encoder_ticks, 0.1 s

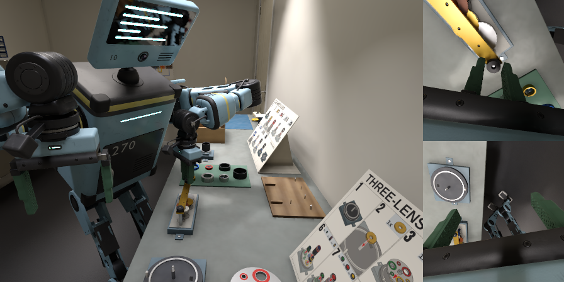R joints 145 68 -95 110 -72 107 -99, 421 -369 270, 0 0 -100, -60 -80 0, 110. L joints 126 23 -101 132 93 -78 1, 307 56 92, 1 -1 -100, -96 29 -1, 27. Torso joints 423. Base. Camera 836 -526 514, -56 76 -34, 81 59 1
3694,2826,964,3299,1234,3265,923,110,3477,2305,902,3553,3102,1157,2064,27,423,0,0,2048

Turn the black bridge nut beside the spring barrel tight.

3693,2826,963,3300,1234,3264,922,110,3481,2304,897,3552,3102,1162,2376,27,423,0,0,2048
